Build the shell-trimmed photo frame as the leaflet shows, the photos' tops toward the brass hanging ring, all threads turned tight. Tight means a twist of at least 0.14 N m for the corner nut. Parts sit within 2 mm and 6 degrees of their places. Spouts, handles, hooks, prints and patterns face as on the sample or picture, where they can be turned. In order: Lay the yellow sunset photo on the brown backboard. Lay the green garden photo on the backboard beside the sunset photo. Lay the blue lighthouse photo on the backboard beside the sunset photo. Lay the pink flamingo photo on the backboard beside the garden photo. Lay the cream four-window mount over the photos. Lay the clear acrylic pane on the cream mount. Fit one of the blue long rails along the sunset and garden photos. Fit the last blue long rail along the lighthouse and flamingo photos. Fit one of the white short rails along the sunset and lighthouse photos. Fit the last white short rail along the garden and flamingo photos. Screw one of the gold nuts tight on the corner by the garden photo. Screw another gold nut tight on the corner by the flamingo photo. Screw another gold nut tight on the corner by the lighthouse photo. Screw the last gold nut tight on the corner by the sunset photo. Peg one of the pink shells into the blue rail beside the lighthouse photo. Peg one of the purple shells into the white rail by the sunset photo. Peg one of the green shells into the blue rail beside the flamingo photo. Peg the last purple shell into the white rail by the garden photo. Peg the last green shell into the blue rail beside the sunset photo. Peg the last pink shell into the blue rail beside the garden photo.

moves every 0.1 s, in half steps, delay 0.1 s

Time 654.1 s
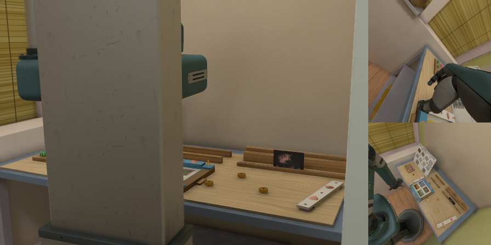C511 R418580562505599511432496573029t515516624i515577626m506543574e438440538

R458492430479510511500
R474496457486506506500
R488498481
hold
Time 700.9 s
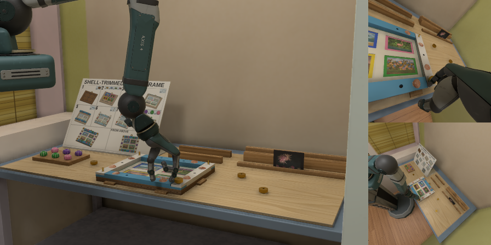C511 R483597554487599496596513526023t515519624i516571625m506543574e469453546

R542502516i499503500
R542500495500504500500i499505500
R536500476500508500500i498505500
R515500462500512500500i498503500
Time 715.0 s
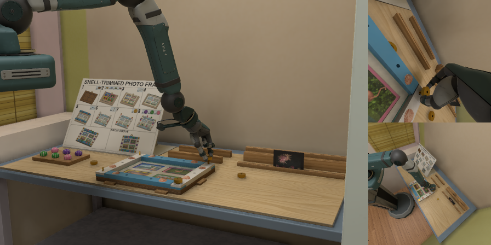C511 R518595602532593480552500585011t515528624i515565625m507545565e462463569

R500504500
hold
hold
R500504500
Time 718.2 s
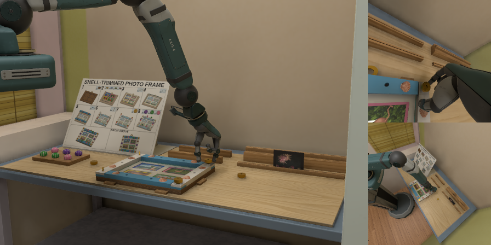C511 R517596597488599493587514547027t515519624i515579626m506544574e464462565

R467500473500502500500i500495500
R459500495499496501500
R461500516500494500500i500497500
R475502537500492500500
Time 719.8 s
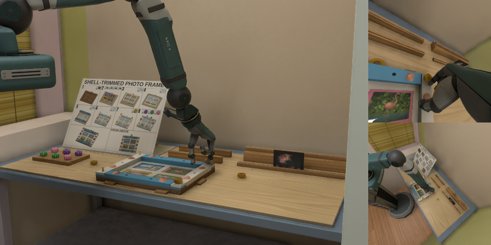C511 R510596594488599494587513547025t515519624i514576625m506543574e464460564

R497502548i501498500
R522502541499496501500
R538502524i500502500
R543500501500504500500i500504500
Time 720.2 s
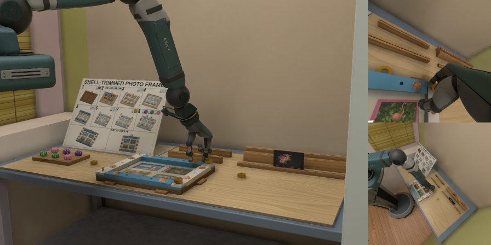C511 R512596602488599493585514551023t515519624i516571625m506543574e462462568

R536500481501506499500
R522500466500508500500i499503500
R504500460500508500500
R481500461
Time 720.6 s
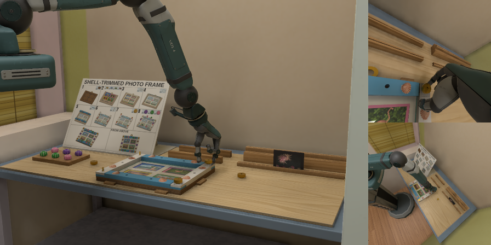C511 R517597598488599493587514547026t515520624i515577625m506544574e463463566

R464500471i500497500
R457502494500496500500i500495500
R458502516500492500500i501494500
R475500537500490500500
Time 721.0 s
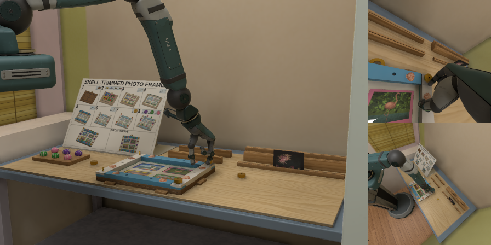C511 R509597595488599494587513548024t515519624i514573625m506543574e463459565

R498500547500492500500
R520502540
R537502525i500503501
R541502502500504500500i500505501
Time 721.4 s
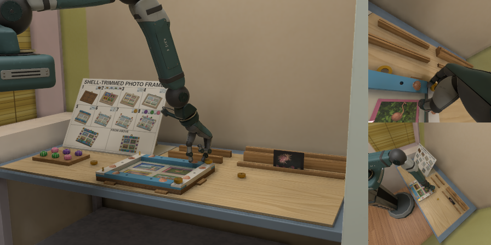C511 R512597602489599493585513551022t515519624i516569625m506543574e462462568

R540500482500506500500i500506501
R532500464500510500500i499505500
R519500455500510500500
R508500467
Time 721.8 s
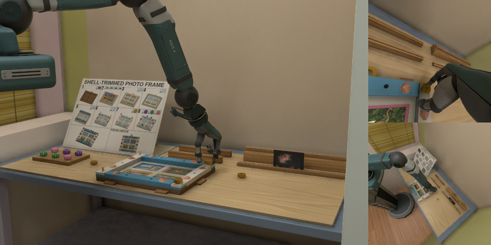C511 R518597598488599494587514547025t515520624i516576626m506544574e464463566

Ri499500500
Ri500499500
Ri500498500
R497500497
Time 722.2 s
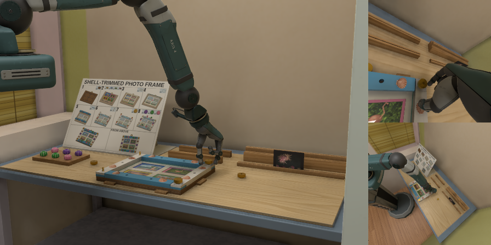C511 R518597595488599494588513546025t515520624i515576626m506544574e465463563

R481498491
R464498486
R453498495500496500500
R455500511499494501500
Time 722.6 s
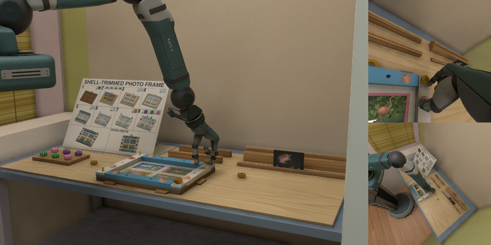C511 R513597593488599494588513546025t515519624i515575626m506544574e464461563

R471500533499492501500
R491502549499492501500
R516502544500494500500
R534502531500498500500i500505500
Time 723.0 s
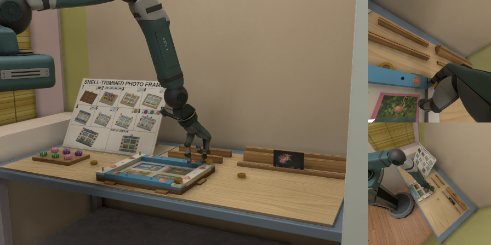C511 R509597600488599493585514551022t515519624i516571625m506543574e462461568

R543500506500504500500i499505500
R540500488500506500500i499507500
R530500470500508500500i498506500
R511500458500508500500
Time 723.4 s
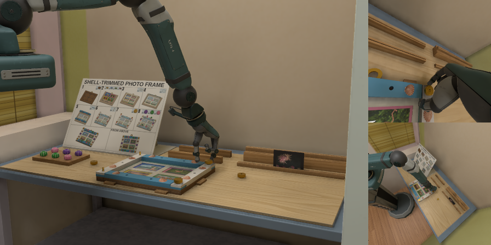C511 R516597601488599493586514549025t515520624i516577625m506544574e463463567

R495500458500508500500i499500500
R490500464i500498500
R507500490i501497500
R525500517500496497500
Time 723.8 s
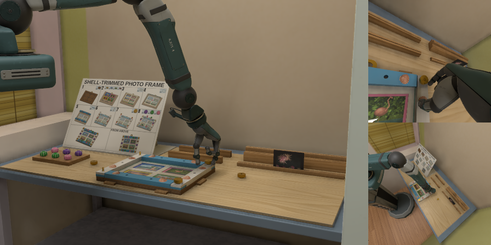C511 R516597593487599494588514545025t515519624i515576625m506544574e465462563

R519504541496476483500i500498500
R501508550491452468500
R488508537478430459500
R487506515465418452500
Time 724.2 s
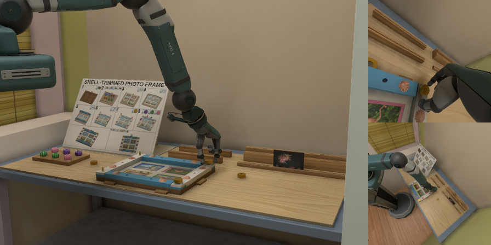C511 R519598601509598485573504569025t515519624i515575625m506544574e463465567

R486506504460414440500
R486506501463422434500
R489504501475452453500
R496502499491482481500
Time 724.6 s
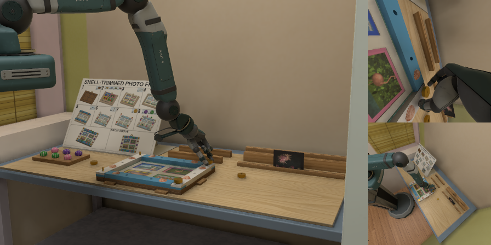C511 R518598601555581479531504595025t515519624i515575625m506544574e462468571

hold
R500500500500500500500
R500500500t500505500i500495500
Rt500511500i500489500
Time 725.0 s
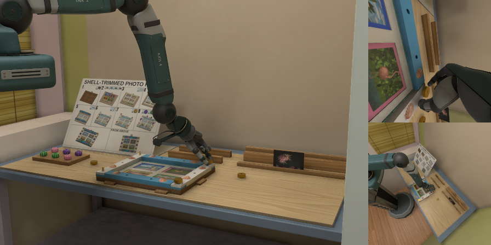C511 R518598601557579479530504595023t515520624i515574625m506544574e462468571

Rt500508500i500491500
Rt501506499i501494499m500500499
Rt502514496i502486496m500500497
Rt502522493i503478492
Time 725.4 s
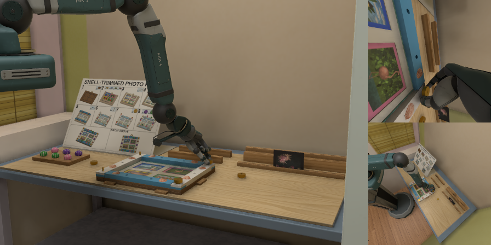C511 R518598601557579479530504595011t515529624i516565625m506544573e462468571

Rt502523492i503477492m500500497
R500500500t503524492m500500497
R500500500502504504500i504477492m500500497
R506498500513528528500m500500497
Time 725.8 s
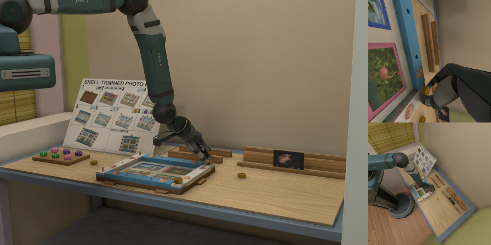C511 R518598601556580479530504595009t515529624i515564625m506544569e462468571

R511494499525554553500m500500497
R513494498533568556500
R511496497534570549500m500500497
R510498495535570539500
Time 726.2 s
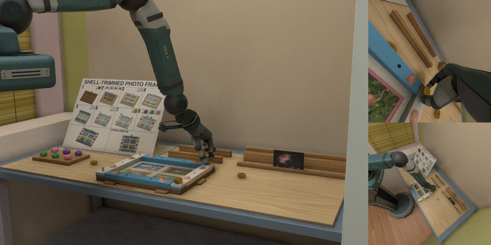C511 R518598601515597482566503575009t514530624i515564625m506544565e463465568

R508498494537570531500
R505500494540570525500i504478492m500501498
R505500491544570520500
R502502489548572516500
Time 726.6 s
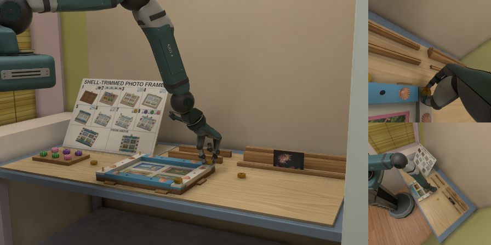C511 R519598601493599509594503535009t513530624i517564625m506545563e464465565

R499502489553570510500
R497504489561570504500
R495506488566566498500t507523492i502479492
R495504490545542498500
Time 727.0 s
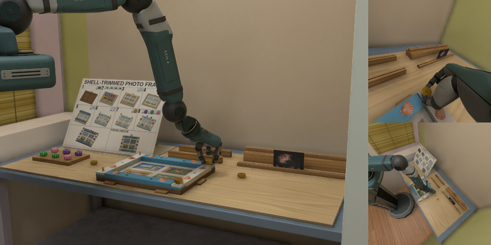C511 R519598601501589545600503493009t511530623i517564625m506545563e465467564

R500504494
R501500499504504498500
R501500499t507522492
R501500499500500500500
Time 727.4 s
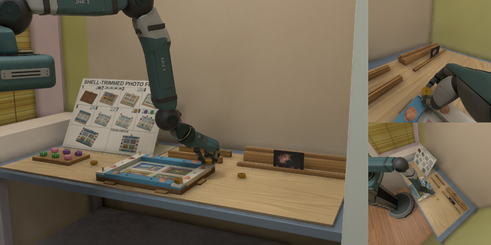C511 R518598600509582557598503480009t513530624i516564625m506545563e466471564

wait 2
Rt505517495i502484495
Rt502506499i501495499
Rt500499500i500501500
Rt500497500i500503500
Rt500495500i500505500
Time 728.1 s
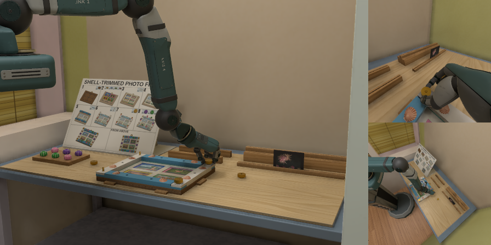C511 R519598600509582557598503480013t514528624i516566625m506545563e466471564

hold
Ri500502500
hold
R500500500497498500500
R502498504483484501500
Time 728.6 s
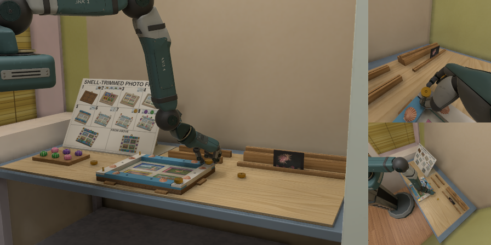C511 R519598600508582557598503480018t514524624i516570625m506545563e466471564

R503498506466470502500
R505496507458460502500t500499500m500500502
R505496507455454502500m500499504
R502498510450440495500i499500500
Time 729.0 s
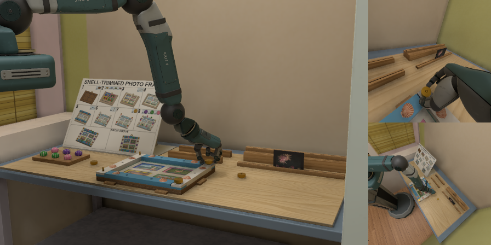C511 R519598601497593537600502502018t515524624i516570625m506545564e465467564

R501498511446426489500t500499500i499501500m500499505
R498498511445418480500m500500506
R493498510451416474500
R492500509454416467500
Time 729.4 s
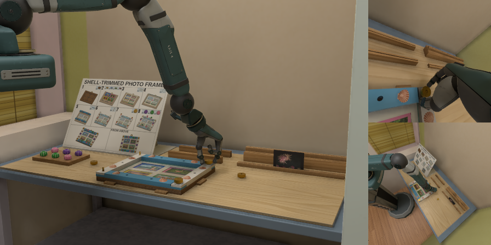C511 R519598601496600502590503544019t515523624i516571626m506543569e464465566

R489502506458418460500m500500502
R490502505467432456500m500500502
R492504500475446459500m500500502
R493504499480456460500
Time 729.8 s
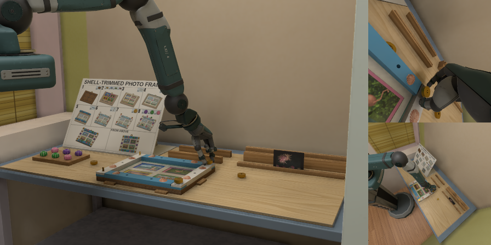C511 R518598601533592478550502587019t515523624i516571626m506544573e462466569

R490504499481462461500
R494502500489476474500
hold
hold
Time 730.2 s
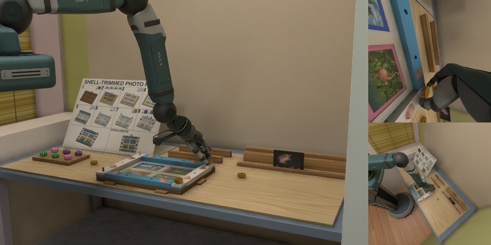C511 R518598602557579479530503595019t515523624i516571626m506544574e462469571

hold
R499502499t501504501i500495500
hold
R500502500499500501500t500505500i499495500
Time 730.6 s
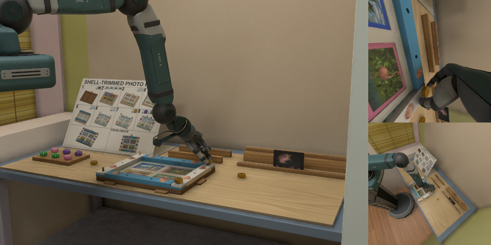C511 R518598601557579479530503595015t515526625i516568626m506544574e462469571

R501500501500504506500t500501500i500498500
R506496500513526528500t501508498i501492498m500500499
R511494499525554553500t501515495i502484495m500500497
R513494498533568556500t502514496i502486496
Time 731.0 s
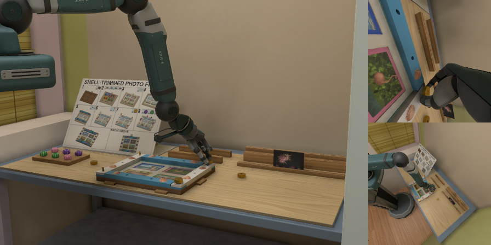C511 R518598601537590478546503589011t514529624i515565625m506544573e462466569

R510496498534570549500t503515495i502485495m500500497
R508496497536570538500t504517495i503484495m500500497
R508496494537570531500t504513496i502487496m500500497
R505498491540570525500t504511497i501490497m500500497
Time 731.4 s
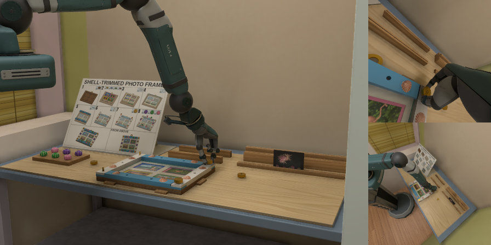C511 R519598602501600493583503556009t512529624i517564625m507544569e463465567

R504500490542570522500t506513496i501488496m500500497
R502502489548572516500t507516495i501485495m500500497
R501502487553570510500t509519494i502483494m500500497
R496504486561570504500t511522493i502480493
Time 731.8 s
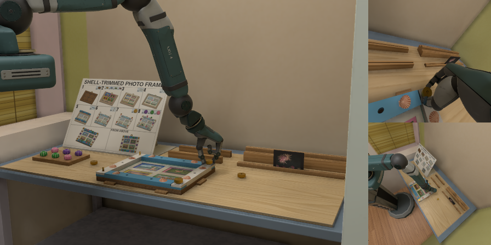C511 R519598602494596529599503511009t513530623i517564625m507544565e465466565

R496506483565566499500t507523492i502478492m500501498
R496504483545542498500
R496502483520518499500t499517494i503480492
Rt495513495i503483493
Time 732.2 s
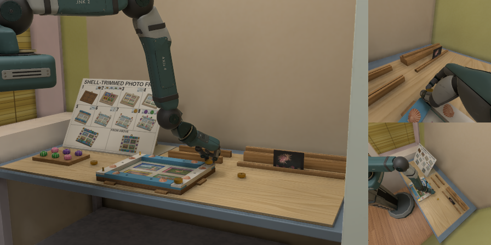C511 R520598603509582557598503481000t523546618i516558624m507545563e466471564

Rt494501500i502487494
Rt494498501i502490496
R489500485t493492503i501496498m500500502
R489498485t492482505i499507501m500499504
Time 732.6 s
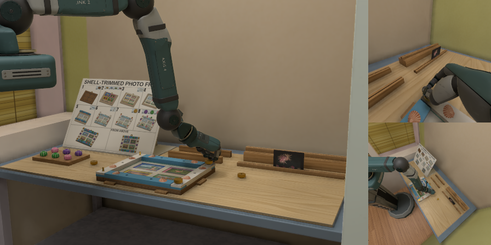C511 R520598602509581558598503480000t524546619i517559624m507545563e466471564

R491494486t492475506i499513502m500499509
R494492489t491477504i499512501m500499505
R499492499t492482502i499509501m500500503
R500490503496496499500t497493500i499503500m500500504
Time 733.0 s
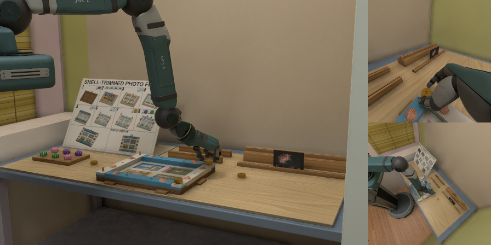C511 R519596600509582557598504480020t516522624i515572625m507543570e466470563

R500490506479482500500t500500499
R503488506462466501500t501503500i500499500
R506490508455456502500t501502500
R505492510452450502500
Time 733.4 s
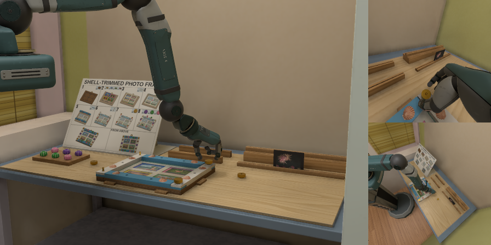C511 R519595601499592539600502500023t515520624i515573626m507543574e465464564

R502494510446434494500
R499494510446424489500
R500496506463446491500
R500498503486478495500
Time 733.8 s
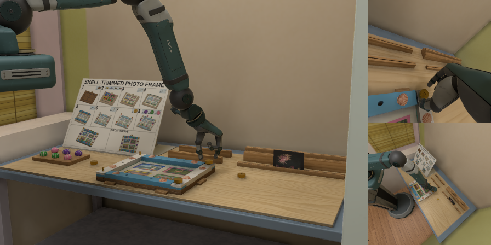C511 R519594601494600505592503540023t515520624i515573626m507543574e464462565

hold
R500502500500500500500
hold
R500500500
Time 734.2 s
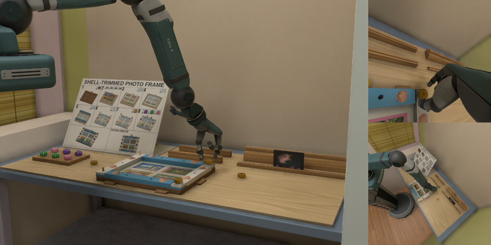C511 R519594601495600502590504543023t515520624i515573626m507543574e463462566

hold
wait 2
R497500500
hold
hold
